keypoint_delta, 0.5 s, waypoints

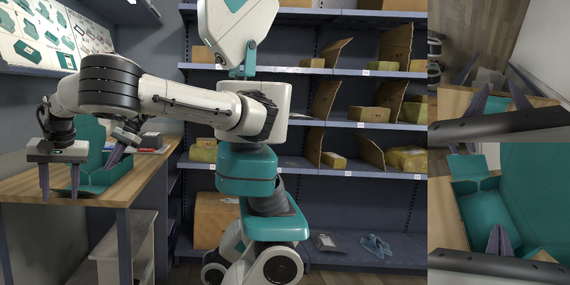R -414 320 898, -41 83 -38, -82 -15 55, 3. L -418 302 608, -20 96 18, -92 -12 -39, 56. Base. Camera 339, 1 21 98, 100 -4 0

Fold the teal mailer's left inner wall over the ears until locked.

R500511498506502499498501504 L530447565454471488451501500 B500500500
